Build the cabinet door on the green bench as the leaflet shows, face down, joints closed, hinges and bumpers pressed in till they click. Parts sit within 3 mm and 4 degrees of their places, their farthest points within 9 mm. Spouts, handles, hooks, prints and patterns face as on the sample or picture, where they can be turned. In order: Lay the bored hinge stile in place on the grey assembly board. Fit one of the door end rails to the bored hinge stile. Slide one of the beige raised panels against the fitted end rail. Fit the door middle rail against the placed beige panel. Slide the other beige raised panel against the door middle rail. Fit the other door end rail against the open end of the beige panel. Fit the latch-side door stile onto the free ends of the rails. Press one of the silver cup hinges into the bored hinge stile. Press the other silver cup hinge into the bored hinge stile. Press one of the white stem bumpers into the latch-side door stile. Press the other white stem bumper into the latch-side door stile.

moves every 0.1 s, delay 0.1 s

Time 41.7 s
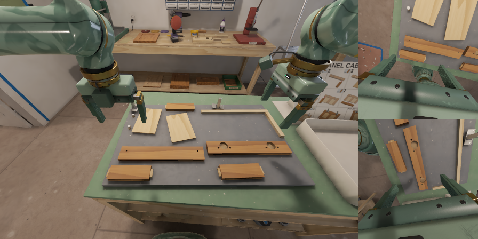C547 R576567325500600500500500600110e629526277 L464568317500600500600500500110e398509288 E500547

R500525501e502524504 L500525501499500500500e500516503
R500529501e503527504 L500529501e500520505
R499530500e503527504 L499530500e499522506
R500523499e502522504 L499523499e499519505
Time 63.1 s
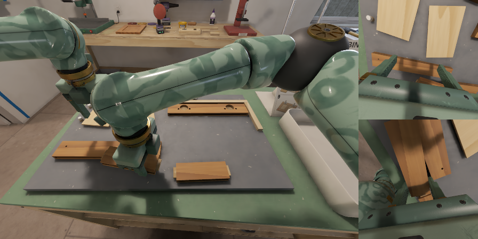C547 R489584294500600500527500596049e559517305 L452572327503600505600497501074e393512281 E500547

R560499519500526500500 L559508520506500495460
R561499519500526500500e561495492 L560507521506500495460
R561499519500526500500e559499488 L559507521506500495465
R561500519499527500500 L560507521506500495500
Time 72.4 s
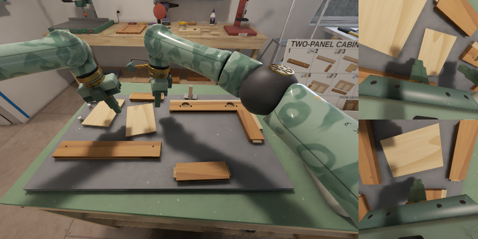C547 R483582349485599496478501597000e546533305 L448582341521598504595479522000e391524284 E500547

R501499497
hold
hold
hold
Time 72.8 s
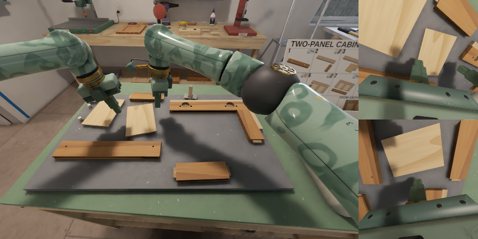C547 R483582349485599496478501597000e547533305 L448582341521598504595479522000e391524284 E500547

R499507500 L500506499e500500500
R498514500 L500514499e500501500
R498521499500499501500 L499521499e500506501
R498524499 L499523499500500501500e499511501
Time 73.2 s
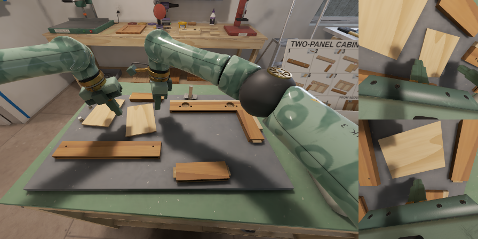C547 R482587349485599496477501597000e547536305 L448587341521598504595479522000e391525284 E500547

R499522499 L500522499
R499518500 L500518499
R500514499 L500514499
R500512499 L500512499
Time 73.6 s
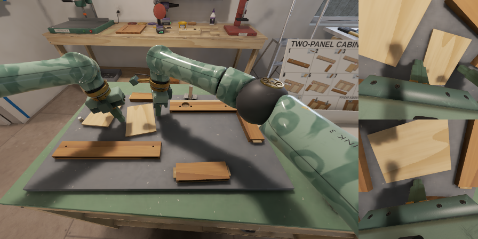C547 R482595349484599496477501597000e547541305 L448595341520598504595480522000e391529285 E500547

R498507499 L503507500
R495502498 L506502501
R491501497 L509501502
R491501498500500500500 L509501502
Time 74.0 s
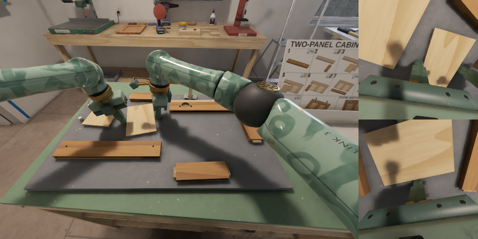C547 R481597349485599496477500597000e545542305 L449597342519598504595480522000e392530286 E500547

R493501498
L506501501
hold
R493501498
hold
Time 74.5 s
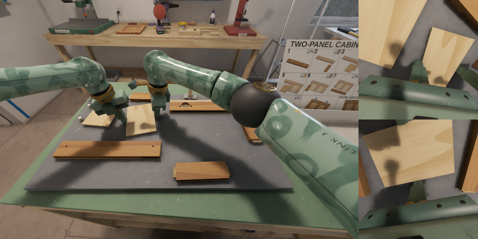C547 R480597349486599497477500597000e543542304 L450597342518598504596481523000e392530287 E500547

hold
R493496497 L506496500
R495490497 L507490500
R502480495e513487504 L514480499501501498500
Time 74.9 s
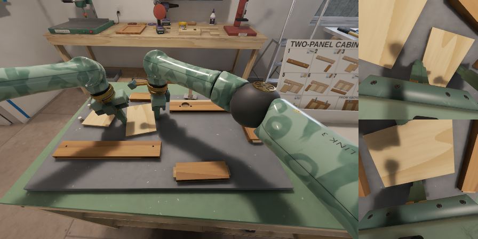C547 R480596349486599496477500597000e544541304 L450596342518598504596481523000e393529286 E500547

R512473493500501502500 L524473497501502498500
R525477491500503502500 L537477496501503498500
R535487489499503502500 L546486495500504498500
R540494488499503503500 L552494494500504498500
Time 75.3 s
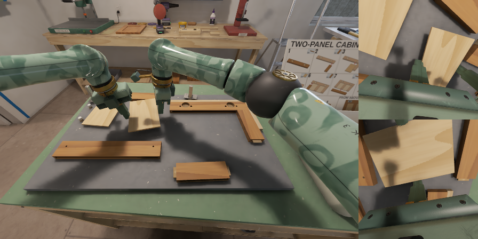C547 R490588347487599498480500598000e559536307 L459588341518598504596481520000e398525290 E500547

R541496488499503503500 L553496494500504498500
R541497487499504502500 L553497493500504498500
R541498487499504502500 L553498493500505497500
R542498488499503502500 L553498493500505497500
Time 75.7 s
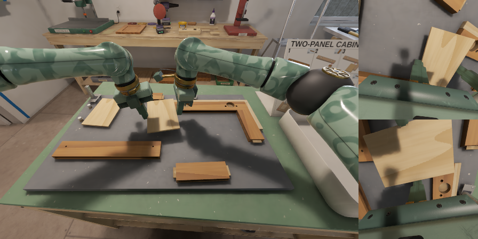C547 R509587343486599498485499599000e581536306 L478587339518598503597482515000e411523298 E500547

R541498488499503502500 L553498493500504498500
R541498488499504502500 L553498493500504498500
R541499488499504502500 L553498493500504497500
R541499488499503502500 L553498493501504497500e540498509
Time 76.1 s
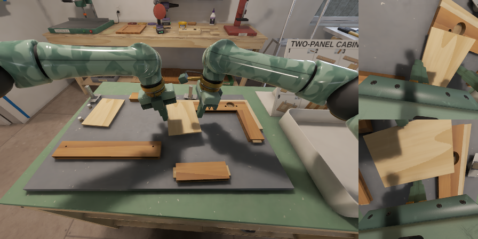C547 R528587340486599499490500600000e599536300 L497587337518598501598482510000e426523303 E500547

R541498488499503502500 L553498492501504497500
R542498488499504502500 L553498492500504497500
R541499489499504501500 L553498492500504497500
R537500490500503501500 L549500493500504498500
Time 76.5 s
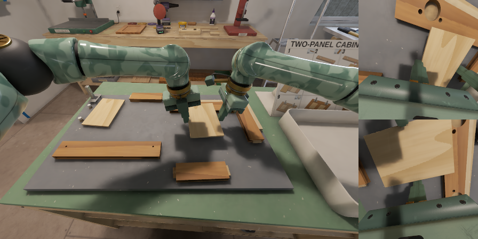C547 R547588336485599499496500600000e614536291 L516588335519598501598481505000e443523306 E500547

R532501491500502502500 L544501493500504498500
R520503493500502502500 L532503494
R509505495 L521504496
R500504498 L511503497
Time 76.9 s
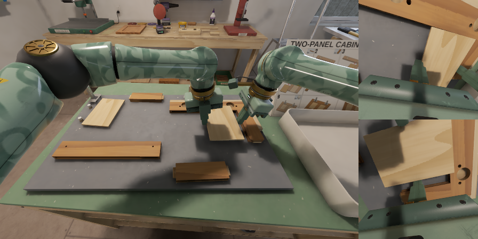C547 R560589333486599500499500600000e622538284 L529589333518598500598482501000e454525306 E500547

L507501498
R494499498
R494499498 L506499498
hold
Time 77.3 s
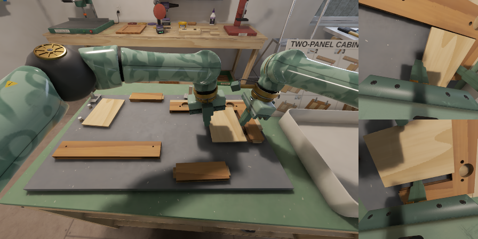C547 R562590333486599500499500600000e622538283 L531590333518598500598482501000e455526305 E500547

hold
R493502498 L505501497
R492506497 L504505497
R492509498 L504509497
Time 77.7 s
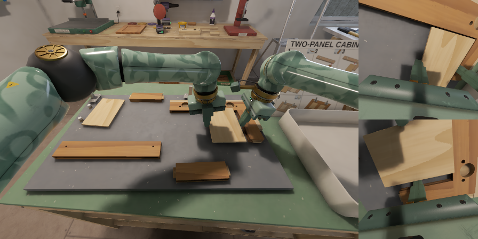C547 R562592333486599500500500600000e622539283 L531592333518598500598482501000e454526306 E500547

R493511498 L505511498
R494510498 L506511498
R494508499 L506508498
R493504502 L505503502
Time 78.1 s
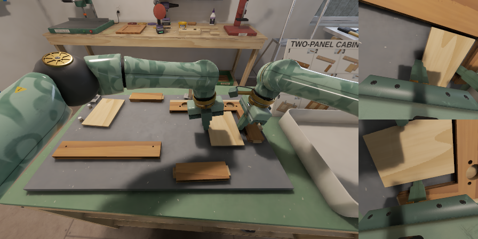C547 R562596333486599500500500600000e622541283 L531596333518598500598482501000e455529306 E500547

R493501506 L505500505
R493499508 L505500508
R494499508 L505500508
R496499505 L502499505
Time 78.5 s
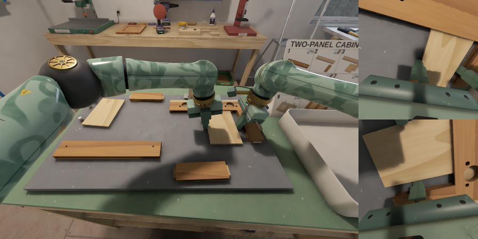C547 R562597336486599500500500600000e621542285 L530597336519598500598481501000e456531306 E500547

R499498502 L499497501
R501497500 L499497499
R503496499 L501497499
R503493499 L506498501
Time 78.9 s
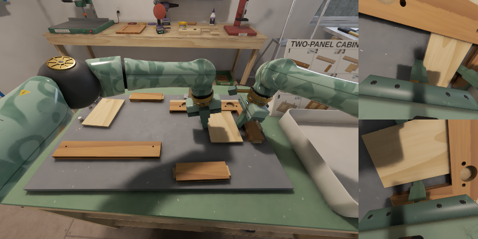C547 R562596336485599500499500600000e621542284 L530596336520598500598480501000e455531306 E500547

R502488499 L511499502
R501480500 L516499502
R501475500 L519499503
R506480500 L517500504
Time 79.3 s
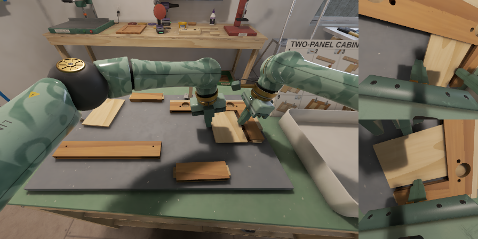C547 R563589337484599500499500600000e622538284 L536596338520598499598480501000e461532305 E500547

R508487499 L514499503501501499500
L509499501
hold
R500500500
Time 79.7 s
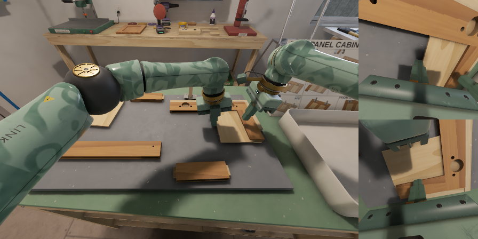C547 R565586337484599500499500600000e623537283 L539596338520598500598480500000e465533304 E500547

hold
L501499501
L498494500
R500498499 L496487500
R497493496 L493470499
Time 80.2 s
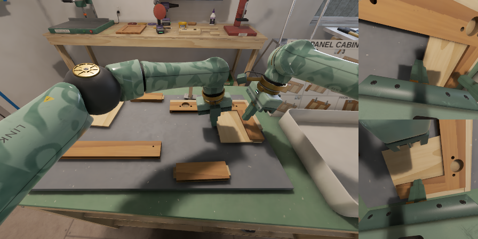C547 R565586337484599500499500600000e623537283 L538595338520598500598480500000e464531304 E500547

R491487489500500499540e499488501 L488457496500500501500
R477487475500500497540 L472458490500500503500e473465500
R464491462500499496540 L455468485500500505500
R455496453500499496526 L443479481500499507500
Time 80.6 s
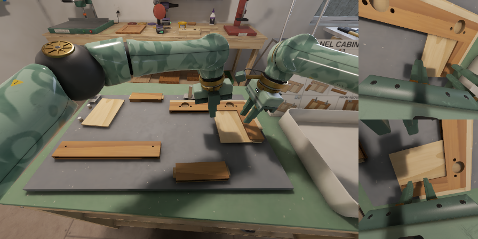C547 R559582330487599500499500600052e621532284 L530580336518598501598482500000e452519304 E500547

R453499450500499495500 L440485479499500507500
R452499449500499495500 L439489479499500507500
R452499449499499495500 L439489480499500508500
R453499450499499496500 L441489480499500508500
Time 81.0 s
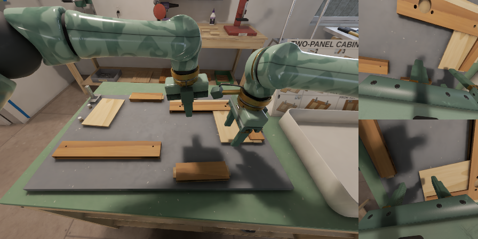C547 R540581309494600500498499600066e611525292 L506573328509600501600491500000e432510301 E500547

R457500454499499496500 L447490481499500507500
R468500464499499497500 L460493485499500505500
R479500477 L474496491499500504500
R490501488 L487498495
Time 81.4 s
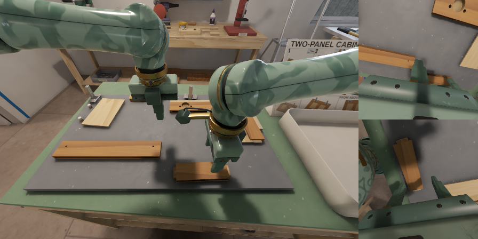C547 R526581292500600500496500600066e597519299 L488570321502600501600498500000e419505296 E500547

R496501496
R499501499500500500500
L500500500
hold
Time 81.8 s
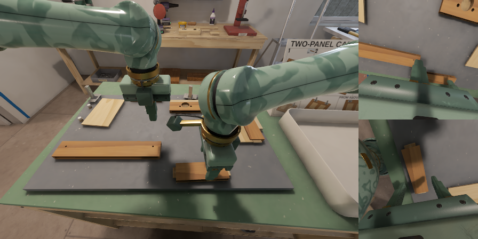C547 R523582291500600500497500600066e595519300 L485569320500600500600500500000e418505295 E500547

hold
R501506499
R501513499
R501520498
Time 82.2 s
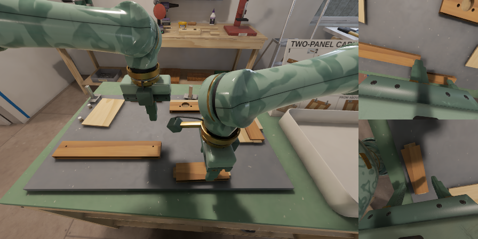C547 R524585291500600500497500600066e595521300 L485569321500600500600500500000e418505295 E500547

R501522498
R501519498
R500514499
R500507499
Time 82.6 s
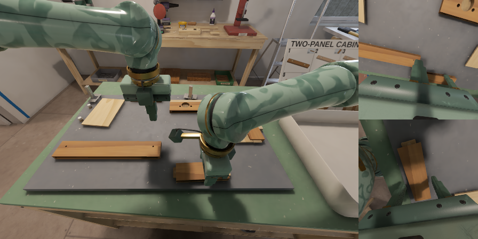C547 R524593290500600499496501600066e595527301 L485569321500600500600500500000e418505295 E500547

hold
hold
R500500500500500499460
R500500500500500499460
R500499500500500500460
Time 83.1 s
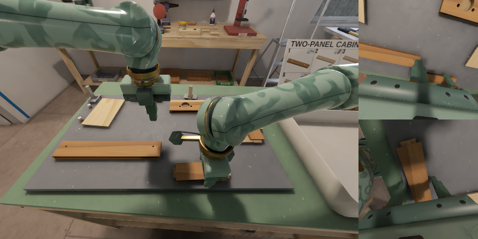C547 R524593290501600499496501600049e594527302 L485569321500600500600500500000e418505295 E500547

R500499499500500500490
R500499499500500500490
R500499500500500500490
R500499500
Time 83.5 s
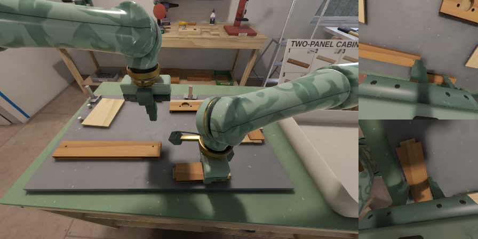C547 R524593290501600499496501600049e594527301 L485569321500600500600500500000e418505295 E500547

hold
hold
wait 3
R500492500
R500484502501503500500
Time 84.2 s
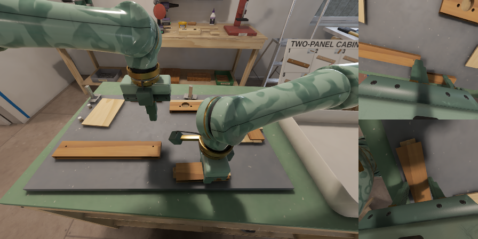C547 R524593290501600499496501600049e594526301 L485569321500600500600500500000e418505295 E500547

R503477510501513500500
R505475519500523500500
R507482527500531500500e509486493
R508492530500535500500e509491494
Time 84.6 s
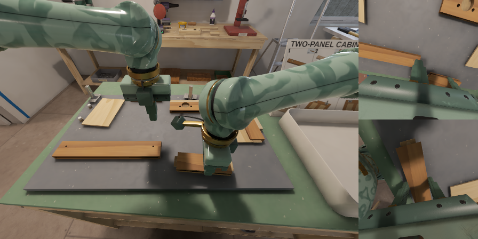C547 R525584296501600500519500598049e597518299 L485569321500600500600500500000e418505295 E500547

R509498530500536500500e507493495
R509499530501536500500
R508500530501536500500
R508499531501535501500 L501500498
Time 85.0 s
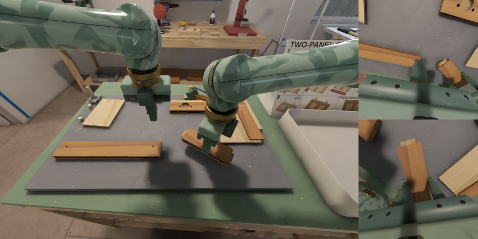C547 R529584309501600499566500575049e599516297 L485570321500600500600500500000e418506296 E500547

R508499531501535501500 L504502493500500499500
R508499530501535500500 L509505486500500497500
R507499529501535500500 L516510475500500494500
R507498527501532500500 L523515464500500492500
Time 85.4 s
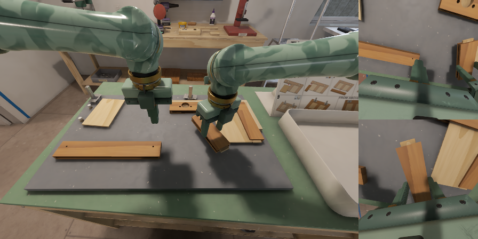C547 R532584322501600499594500533049e598514297 L488572317503600500600497500000e418506296 E500547

R506499521500525500500 L529518456500500491500
R504500514500516500500 L533520452500500490500
R502502506501508500500 L533521451500500489500
R501504501 L531523452500500490500
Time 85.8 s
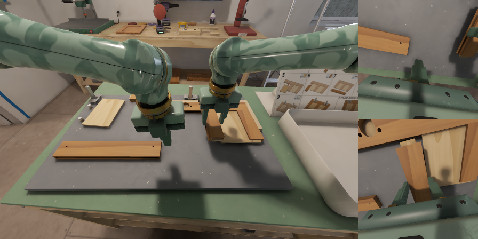C547 R534584330501600499600499501049e596513297 L500579299516599501599484500000e422510299 E500547

R500504499 L524529463499500492500e519521512
R500503499 L516535476499500494500e514528512
R499501500 L507533489e509528509
L502526496
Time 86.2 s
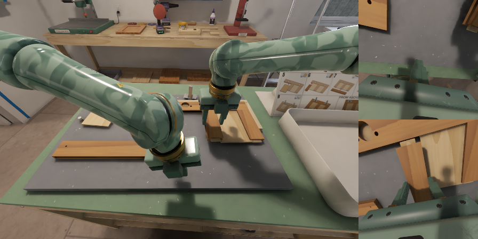C547 R534585330501600500600499500049e596513297 L509592286526597500597474500000e429518303 E500547

L500519498
L500513499
L500512499
hold
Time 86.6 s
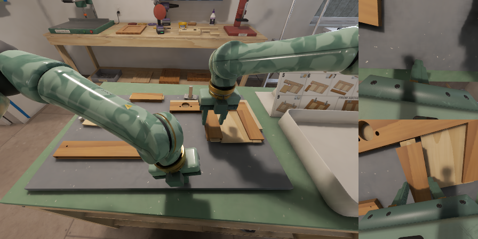C547 R534586330501600500600499501049e596514298 L510597286527596500596473500000e429522304 E500547

hold
hold
R500504501
R500510502499500501500
R500514502
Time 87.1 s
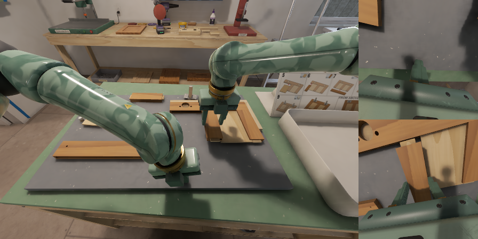C547 R534587330501600500600499501049e596515299 L510596286527596500596473500000e429522304 E500547

R500515501
R500514500
R500511500
R503506501
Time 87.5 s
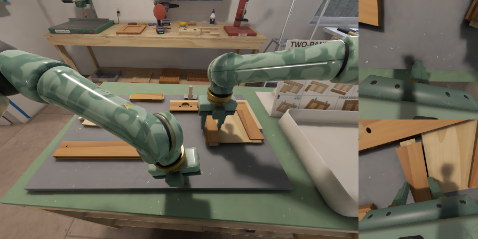C547 R534593331500600499600500501049e596519300 L510596286526596500596474500000e429521304 E500547

R506501502
R508501502
R508501502
R505501505501500500500
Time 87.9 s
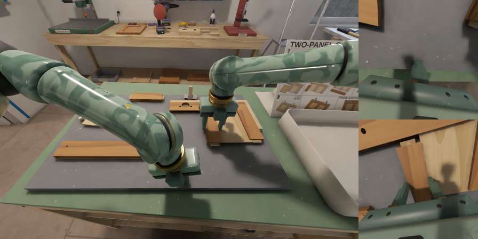C547 R536594331500600499600500500049e598519299 L510596286527596500596473500000e429522304 E500547

R503501510
R501501512502500500500
R501501512
R501501511
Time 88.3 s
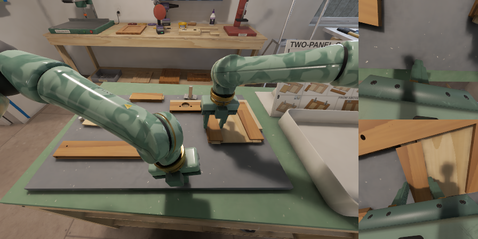C547 R537594334500600500600500500049e597520300 L510597286526596501596474500000e429522304 E500547

R501501509502500500500 L500512499
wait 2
R501500504502500500500
R501500502501500500510
R501500502500500500509
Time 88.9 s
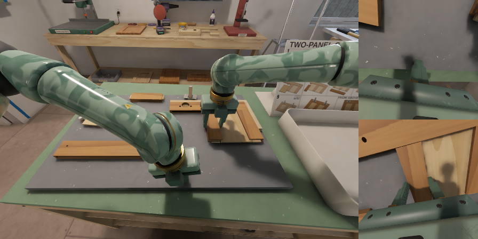C547 R537594334500600499600500500049e597520300 L510596286527596500596473500000e429522304 E500547

R500500501
hold
R500500499
R500500494
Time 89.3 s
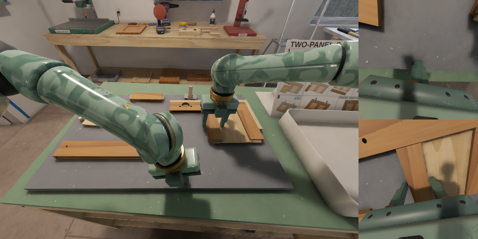C547 R537594334500600499600500500058e597520299 L510596286527596500596473500000e429522304 E500547

R500500487
R500500476
R501500466
R501500461
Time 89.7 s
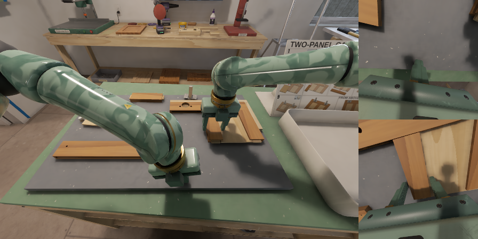C547 R537594327500600500600500501058e600518297 L510596286527596500596473500000e429522304 E500547

R501500462
R500500470
R500501481500500500460
R500503491500500500460
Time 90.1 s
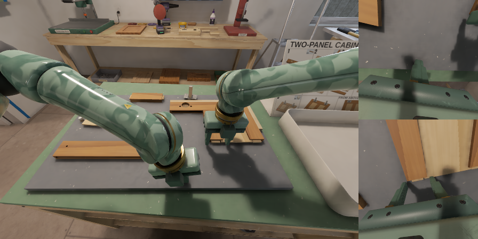C547 R537594313500600500600500500058e604515295 L510596286527596500596473500000e429522304 E500547

R500506497499500500460
R500508500499500500472
R500507501
R500504500
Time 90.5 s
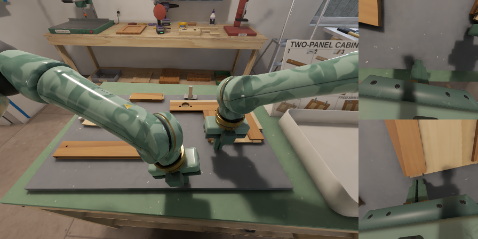C547 R537596311500600500600500500000e603517295 L510596286527596500596473500000e429522304 E500547

R500502501
R500501503
R501500506
R501500508
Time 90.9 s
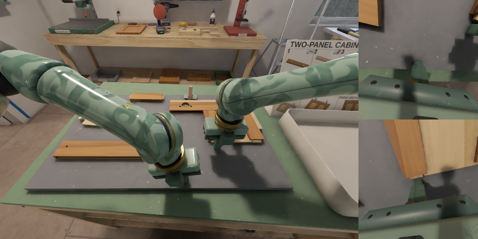C547 R537597312500600499600500500000e603517296 L510596286527596500596473500000e429522304 E500547

R500500509
R500500509
R500500511
R501500511
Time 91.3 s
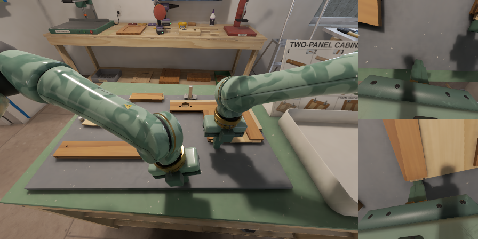C547 R537597314500600498600500501000e603518297 L510597286526596501596474500000e429522305 E500547

hold
hold
R501500505 L500506499
R501497501 L500498499
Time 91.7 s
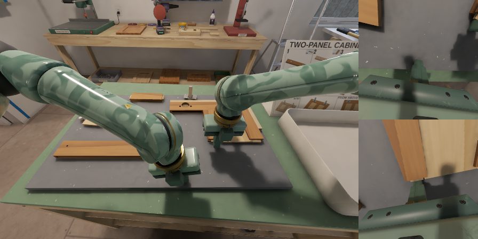C547 R537597314500600497600500501000e603518297 L510596286526596501596474500000e429522304 E500547

R500486499 L500483499
R500475499 L500468499
R500474499 L500469499
R500481499 L500479500
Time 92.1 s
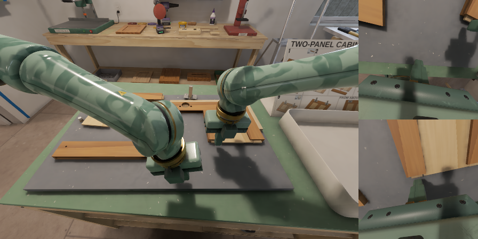C547 R537589313500600499600500500000e604513294 L509587285526597500597474500000e428514302 E500547

R500491500 L500490501
hold
hold
L500500499
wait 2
